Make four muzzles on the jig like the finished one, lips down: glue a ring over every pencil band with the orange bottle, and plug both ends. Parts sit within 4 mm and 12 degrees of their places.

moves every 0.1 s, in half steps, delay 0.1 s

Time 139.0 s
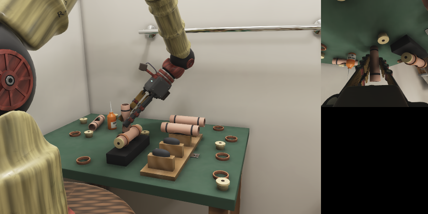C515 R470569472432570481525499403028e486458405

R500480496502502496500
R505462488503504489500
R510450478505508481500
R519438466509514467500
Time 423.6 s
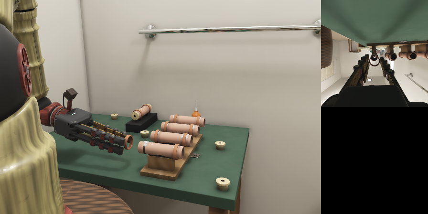C515 R473567417590523463538500593036e423455403

hold
hold
hold
R502498499
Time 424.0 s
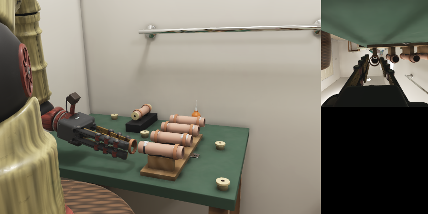C515 R475568415590522464537500593036e424456403

hold
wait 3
R503498498
R506498499
hold
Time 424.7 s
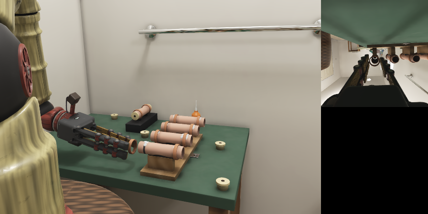C515 R475569415590522463537500593036e424456403

hold
hold
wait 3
R503496498501500502500
R507494496
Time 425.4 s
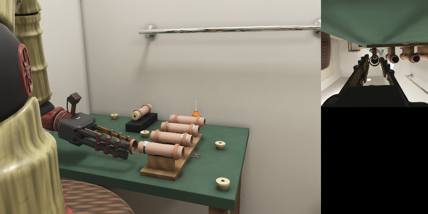C515 R475569415590522463537500593036e424456403

R513492495501498502500
R517494493
R518496492
R517498493
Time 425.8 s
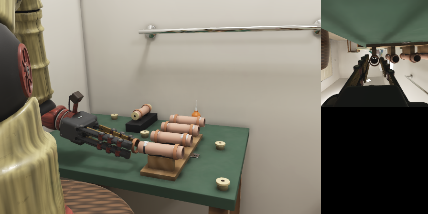C515 R477568415590524464537500593036e426454402

R515498494
R510498494
hold
hold
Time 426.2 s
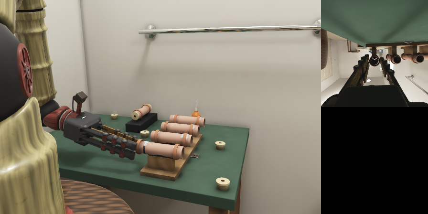C515 R480568414590524464537500593036e427454402

hold
R509498495
R517498493
R523498489
R528498488
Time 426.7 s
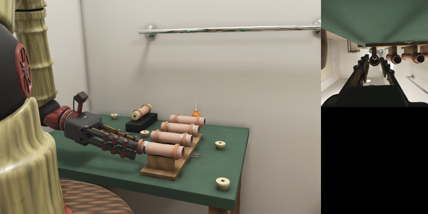C515 R480568414590524464537500593036e428453402

R517496493
hold
hold
hold
hold
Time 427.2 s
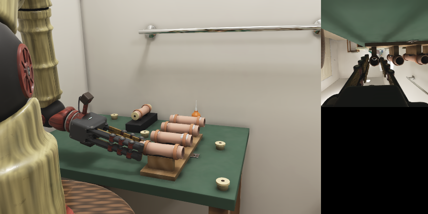C515 R484568412590524464536500593036e430453402

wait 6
R494496501
R492496502
hold
hold
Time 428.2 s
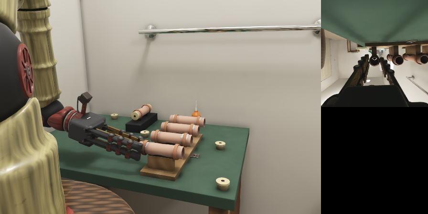C515 R483568412590524464537500593036e429453402

hold
R503498498
R505498497
hold
hold
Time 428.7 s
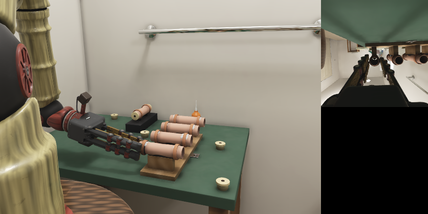C515 R483568412590523464537500593036e429453402

hold
hold
R505498497
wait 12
R502496499
R497496499
hold
hold
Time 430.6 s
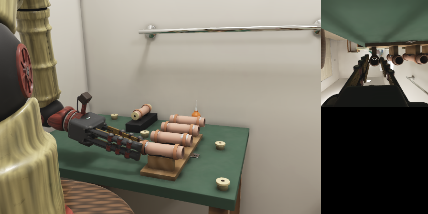C515 R483568412590524464537500593036e429453402

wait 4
R500496500
R502496499500502500514
hold
R501496497500500500500
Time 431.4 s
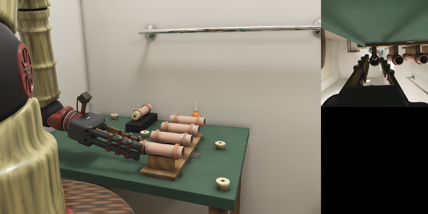C515 R483568412590524464537500593036e429453402

hold
hold
hold
R502498499500500500494
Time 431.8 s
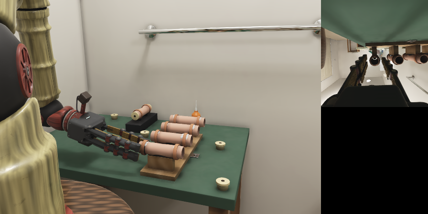C515 R483568412590524464537500593050e429453402

R495494503
R485490506501500502500
R468486521506500510500
R455482538509500520500
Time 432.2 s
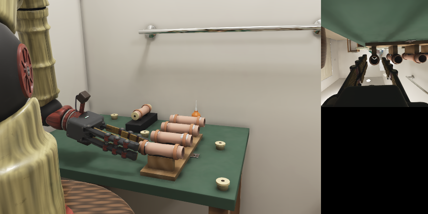C515 R481567413590524464537500593047e428453402

R441482562514500536500
R434486581518500550500
R432488593524500560500
R433490599527502565500
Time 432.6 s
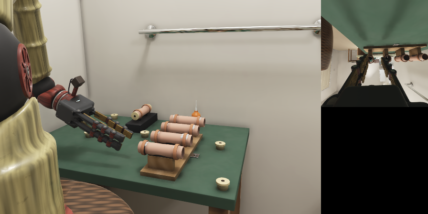C515 R470565425582546468537500593044e428442396

R432492602527500570500
R433494604528500572500
R432494602528500572500
R433496604530500571500
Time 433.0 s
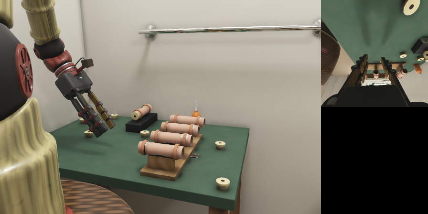C515 R455564445551583479537501593044e435430389

R438502599529500569500
R444508591527500563500
R459516568521500548500
R473522546515500533500
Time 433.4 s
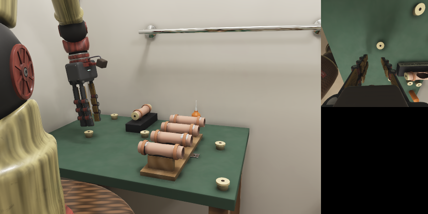C515 R443564463513599494537501593044e444428388

R485522522508500518500
R497518506
R501508497502500503500
R502502496
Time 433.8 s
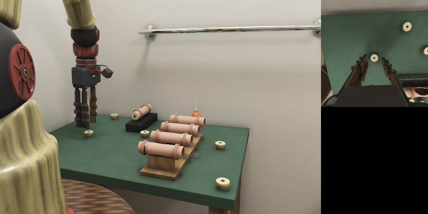C515 R437569473493600503537500593044e447431391

hold
hold
hold
R501504497
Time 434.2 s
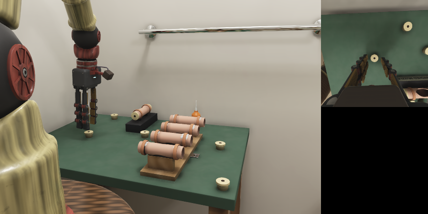C515 R437570472492600503537500593044e447431391

R501510497
R501518497
R502520499
R502520499
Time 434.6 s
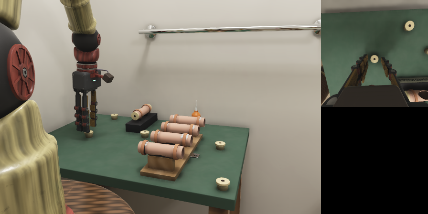C515 R437573472492600503537500593044e447432392

R502512499500500500476
R501504497
hold
hold
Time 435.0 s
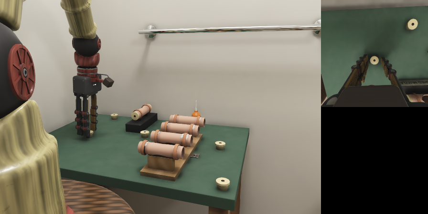C515 R437575472492600503537500593041e447434394

hold
hold
hold
hold
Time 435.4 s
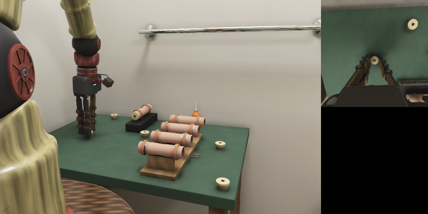C515 R437575472492600503537500593028e447434394

hold
R502496499500500500490
hold
hold
hold
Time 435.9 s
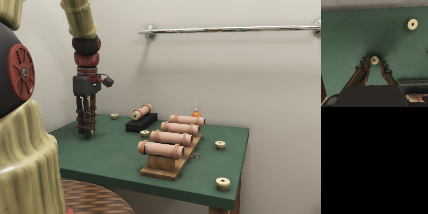C515 R437575472492600503537500593028e447434394

hold
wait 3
R502490496
R505482493499500498500
R511472480495500487500
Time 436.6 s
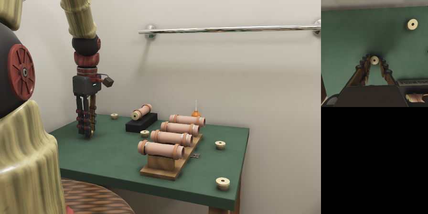C515 R437575472492600503537500593028e447434394

R519468461488500472500
R529470439482500453500
R540474421475500438500
R550480411472500428500
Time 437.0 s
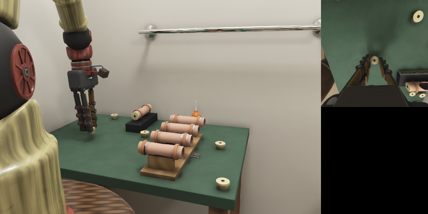C515 R441570465510599496537500593028e442430390

R554486406469502423500
R556492402468502421500
R556492402468500421500
R558494401468500421500
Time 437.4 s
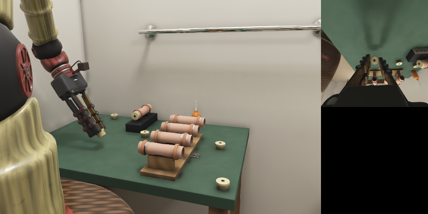C515 R451567447556580477538500593028e431435393

R558494401471500422500
R560498405472500428500
R561500414474500436500
R558504429481500451500
